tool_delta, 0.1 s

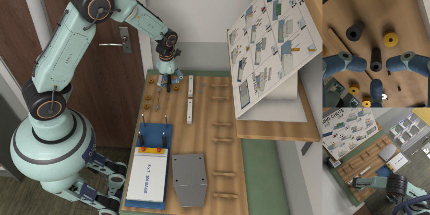R -22 868 887, 0 100 0, 41 0 -91, 30, tips 0 -23 133, 20 11 133, -20 12 133. Base. Camera 932, -5 76 65, 100 6 0

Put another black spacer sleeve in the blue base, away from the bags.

R499500502500500500501t500500500i500500500m500500500 B500500500
